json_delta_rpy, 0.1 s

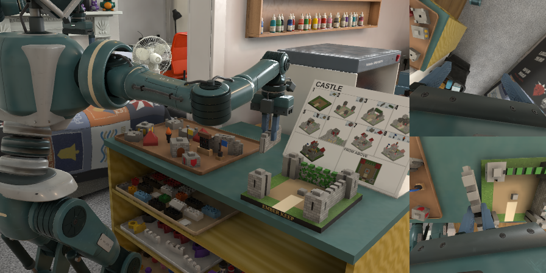R 257 -600 949, 1 0 -100, -17 -99 0, 16. L 478 233 1102, 0 0 -100, 0 100 0, 110. Base. Camera -820 -830 1322, 88 35 -33, 38 -93 2

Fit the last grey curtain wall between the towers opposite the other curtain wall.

{"right": {"position": {"x": -11.7, "y": -7.7, "z": -1.0}, "rotation": {"roll": -0.2, "pitch": 0.0, "yaw": -2.9}, "grip": 0.08}}
